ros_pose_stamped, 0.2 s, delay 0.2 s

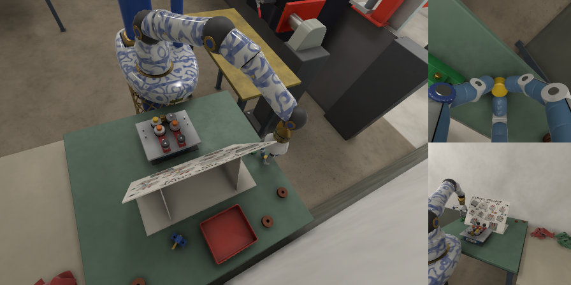R 611 283 20, 2 -1 -100, 97 24 2, 15, tips 0 -16 146, 13 8 145, -13 8 146. Base. Camera 823 -149 725, -42 31 -85, 42 90 12
pose: {position: {x: 0.6114, y: 0.2826, z: 0.0195}, orientation: {x: 0.617, y: 0.787, z: 0.002, w: 0.010}}
gripper: {position: 0.0152}
thumb: {thumb_x: 0.0000, thumb_y: -0.0158, thumb_z: 0.1458}
index: {index_x: 0.0134, index_y: 0.0076, index_z: 0.1451}
middle: {middle_x: -0.0135, middle_y: 0.0078, middle_z: 0.1459}
base: {forward: 0.0000, left: 0.0000, turn_left: 0.000}

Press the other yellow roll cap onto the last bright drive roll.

pose: {position: {x: 0.6115, y: 0.2826, z: 0.0280}, orientation: {x: 0.617, y: 0.787, z: 0.002, w: 0.010}}
gripper: {position: 0.0002}
thumb: {thumb_x: 0.0000, thumb_y: -0.0068, thumb_z: 0.1418}
index: {index_x: 0.0034, index_y: 0.0026, index_z: 0.1402}
middle: {middle_x: -0.0014, middle_y: 0.0008, middle_z: 0.1389}
base: {forward: 0.0001, left: 0.0000, turn_left: 0.000}
